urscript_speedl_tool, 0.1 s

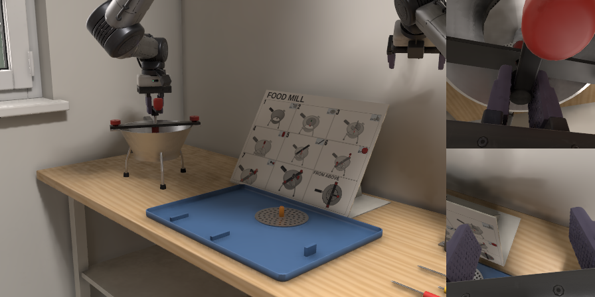R 441 70 1188, 28 70 66, 92 0 -38, 94. L -204 231 1514, 0 100 1, -96 0 -27, 21. Base. Camera 447, 0 23 97, 100 0 0

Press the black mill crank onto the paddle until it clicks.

speedl(in_tool([0.000, 0.000, 0.000, 0.00, 0.00, 0.00]), a=5) # right
rq_move(0) # right
speedl(in_tool([0.000, 0.000, 0.000, 0.00, 0.00, 0.00]), a=5) # left
rq_move(255) # left
set_base([0.000, 0.000, 0.00])
